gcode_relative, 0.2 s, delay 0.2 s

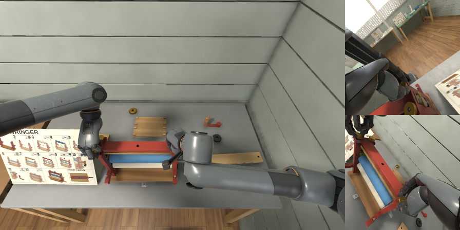R 419 -5 285, 0 0 -100, 92 40 0, 15, tips 15 32 123, 25 61 124, 6 65 125, -13 42 57. L 425 296 285, 0 0 -100, 100 1 0, 12, tips 21 -33 123, 25 -59 124, 6 -64 124, -14 -43 56. Base. Head 0 50. Camera 127 5 851, 64 0 -77, 0 -100 0

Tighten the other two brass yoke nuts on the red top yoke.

T1 G91 G1 X0.8 Y-1.7 Z-0.1 A0.0 B0.0 C-6.1 S0.1
T1 M100 (middle) 0.0 -0.9 -1.0
T1 M100 (ring) -0.1 0.9 0.1
T2 G91 G1 X0.2 Y0.4 Z-0.2 A0.0 B0.0 C0.0 S0.0
T2 M100 (thumb) 6.0 0.1 0.3
T2 M100 (index) -0.2 1.0 -0.6
M100 (base) 0.0 0.0 0.1
